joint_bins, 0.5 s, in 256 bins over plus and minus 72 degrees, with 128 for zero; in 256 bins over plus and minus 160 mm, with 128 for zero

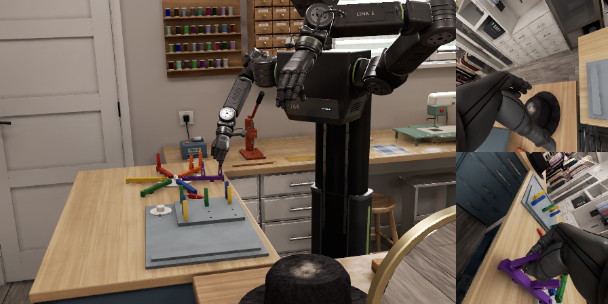R joints 80 140 -138 136 120 -11 -98, 166 -368 63, 23 -11 -97, 79 60 12, 1, tips 12 30 103, 13 50 106, 6 38 53, -8 36 47, -18 35 43. L joints 134 46 -117 107 88 -68 60, 537 185 395, 0 0 -100, -100 0 0, 81, tips 13 10 103, 18 -89 104, 3 -90 105, -11 -90 102, -24 -88 86. Torso joints 872. Base. Camera 1495 783 557, -74 -62 -24, -63 77 -4

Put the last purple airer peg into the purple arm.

134 131 122 126 128 131 127 0 129 127 128 128 128 128 128 128 128 128 128 128 128 128 128 128 128 128 128 128 128 128 255 128 128 128 128 128 128 128 128 128 128 128 128 128 128 128 128 128 128 128
